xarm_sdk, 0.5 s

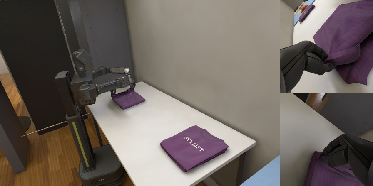R 273 231 69, 0 -1 -100, 1 100 -1, 0, tips 14 37 103, 18 50 105, 4 49 104, -11 45 102, -23 46 92. L 497 291 70, 0 0 -100, -15 99 0, 2, tips 15 -35 103, 18 -50 106, 3 -49 105, -11 -44 102, -23 -45 92. Base. Camera 253 -1509 804, 16 90 -41, 96 -23 -12
right.set_servo_cartesian([272.5, 231.0, 69.1, -179.5, -0.1, 179.4])
right.set_gripper_position(0)
right.move_thumb(13.8, 36.8, 102.8)
right.move_index(17.8, 49.6, 105.0)
right.move_middle(4.0, 48.8, 104.0)
right.move_ring(-10.5, 45.0, 102.0)
right.move_little(-23.3, 46.5, 91.6)
left.set_servo_cartesian([497.1, 290.7, 70.4, 179.9, 0.0, -171.5])
left.set_gripper_position(19)
left.move_thumb(14.9, -35.3, 103.1)
left.move_index(18.3, -50.4, 105.6)
left.move_middle(3.1, -49.0, 105.4)
left.move_ring(-10.7, -43.7, 102.0)
left.move_little(-23.4, -44.7, 91.6)
base.move(0.0, 0.0, 0.0)

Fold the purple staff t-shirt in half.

right.set_servo_cartesian([269.3, 243.6, 39.9, -179.5, 0.0, 180.5])
right.move_thumb(15.0, 51.3, 96.1)
right.move_index(17.1, 38.9, 100.9)
right.move_middle(4.1, 45.4, 102.4)
right.move_ring(-10.5, 45.2, 102.0)
right.move_little(-23.2, 46.8, 91.6)
left.set_servo_cartesian([494.2, 303.5, 40.7, 180.0, -0.1, -173.0])
left.set_gripper_position(0)
left.move_thumb(14.5, -51.1, 95.9)
left.move_index(17.0, -37.9, 100.9)
left.move_middle(3.8, -43.9, 102.6)
left.move_ring(-10.6, -43.6, 101.9)
left.move_little(-23.4, -45.2, 91.6)
